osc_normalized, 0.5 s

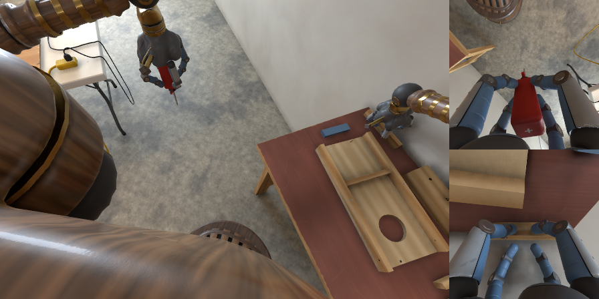R 882 -426 47, 30 -30 -91, 95 7 29, 49, tips 0 -34 179, 34 0 179, 0 34 179, -34 0 178. L 509 415 333, 2 3 -100, -85 53 0, 47, tips 0 32 178, 27 -5 176, -8 -35 178, -40 5 179. Base. Camera 95 27 877, 41 18 -90, 41 -91 0

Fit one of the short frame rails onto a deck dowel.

[-0.001, -0.002, -0.095, 0.006, -0.007, -0.001, 0.50, 0.000, 0.000, 0.000, -0.007, 0.000, 0.000, 0.000, -0.010, 0.002, 0.007, 0.000, 0.000, 0.000, 0.000, 0.000, 0.000, 0.000, 0.000, 0.68, 0.000, 0.000, 0.000, 0.000, 0.000, 0.000, 0.000, 0.000, 0.000, 0.000, 0.000, 0.000, 0.000, 0.000, 0.000]
